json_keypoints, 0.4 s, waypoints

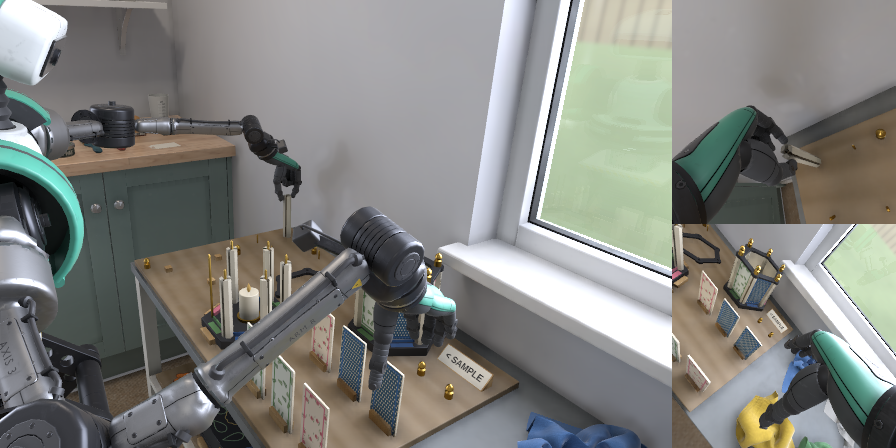R 469 -437 237, 0 2 -100, 89 46 1, 96, tips 15 -12 123, 21 106 124, 4 106 125, -13 107 122, -28 104 102. L 696 412 141, 0 0 -100, -97 -25 0, 14, tips 15 -27 124, 15 -69 125, 7 -43 74, -10 -40 66, -21 -39 60. Base. Camera 119 -873 637, 46 80 -38, 87 -48 4
{"right": {"points": [468.8, -439.5, 357.4, 417.4, -464.0, 236.9, 520.5, -410.8, 237.9], "thumb": [15.0, -12.1, 123.0], "index": [21.1, 105.7, 124.2], "middle": [4.0, 106.4, 125.3], "ring": [-12.5, 106.8, 121.6], "little": [-28.2, 104.4, 102.2]}, "left": {"points": [696.1, 412.4, 261.3, 679.4, 408.2, 141.3, 712.2, 416.7, 141.3], "thumb": [14.9, -27.1, 124.4], "index": [15.2, -68.5, 125.1], "middle": [6.7, -43.3, 73.5], "ring": [-9.7, -40.3, 65.8], "little": [-21.5, -38.9, 59.8]}, "base": [0.0, 0.0, 0.000]}

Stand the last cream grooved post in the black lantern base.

{"right": {"points": [468.6, -439.8, 357.4, 417.2, -464.3, 236.9, 520.3, -411.1, 237.9], "thumb": [14.9, -12.0, 123.1], "index": [21.1, 105.6, 124.2], "middle": [3.9, 106.3, 125.3], "ring": [-12.6, 106.7, 121.6], "little": [-28.2, 104.3, 102.2]}, "left": {"points": [696.3, 412.2, 254.7, 684.3, 409.3, 134.7, 707.8, 415.4, 134.7], "thumb": [15.0, -32.3, 124.4], "index": [15.2, -63.6, 125.1], "middle": [6.6, -43.4, 73.0], "ring": [-9.7, -40.3, 65.6], "little": [-21.3, -38.9, 59.8]}, "base": [-0.1, 0.1, 0.000]}
